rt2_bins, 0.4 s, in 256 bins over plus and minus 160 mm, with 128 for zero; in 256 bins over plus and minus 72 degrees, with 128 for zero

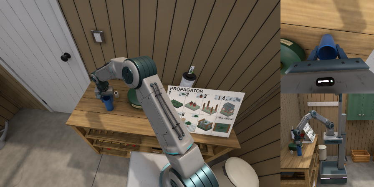R 490 437 896, 1 0 -100, -16 99 0, 57. Base. Head 6 49. Camera 1 158 1553, 66 7 -75, 10 -100 0

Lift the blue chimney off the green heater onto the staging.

0 128 128 127 128 128 128 66 128 128 128 128 128
